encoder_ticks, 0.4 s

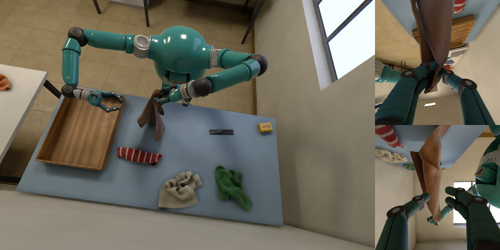R joints 111 104 -101 95 1 76 -14, 449 -283 259, -1 96 -29, -100 -2 -4, 29, tips 0 -24 146, 12 23 147, -12 23 147. L joints 154 62 -104 94 -15 49 28, 465 -59 422, 0 -80 -59, 96 -16 21, 0, tips 0 7 146, 12 -6 148, -12 -4 147. Torso joints 411. Base. Camera 864 63 1117, -38 5 -92, -12 99 10
3315,3227,902,3127,2059,2909,1890,29,0,-24,146,12,23,147,-12,23,147,3801,2756,866,3114,1881,2603,2363,0,0,7,146,12,-6,148,-12,-4,147,411,0,0,2048

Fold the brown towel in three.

3273,3189,894,3097,2179,2930,1838,30,0,-24,146,12,23,147,-12,23,147,3810,2745,922,2979,1861,2751,2538,0,0,-20,129,12,17,135,-12,17,136,413,0,0,2048
